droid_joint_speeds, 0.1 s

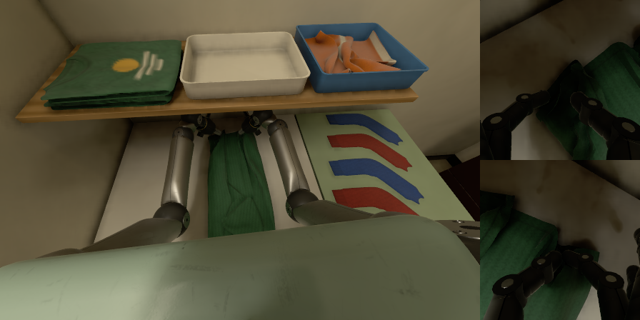R joints 23 -4 -3 80 -32 -72 93, 686 -91 806, 45 23 -86, 55 -83 7, 0, tips 0 -6 145, 23 84 143, 0 9 148, -23 83 143. L joints 24 -10 -2 78 -19 -73 78, 694 60 812, 45 -26 -85, -57 -82 -5, 22, tips 0 21 145, 23 -101 131, 0 -19 146, -23 -102 129. Torso joints 747. Base. Head -6 59. Camera 122 -7 1458, 51 -6 -86, -11 -99 0

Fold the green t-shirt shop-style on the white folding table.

[-0.06, 0.04, -0.12, 0.21, 0.24, -0.10, 0.17, 1.00, 0.000, 0.000, 0.000, 0.000, -0.010, 0.003, 0.000, 0.000, 0.000, 0.000, 0.000, 0.000, 0.00, 0.00, 0.00, 0.01, 0.00, 0.00, 0.00, 0.83, 0.000, 0.000, 0.000, 0.000, 0.000, 0.000, 0.000, 0.000, 0.000, 0.000, 0.000, 0.000, 0.000, 0.000, 0.000, 0.00, 0.00, 0.00]
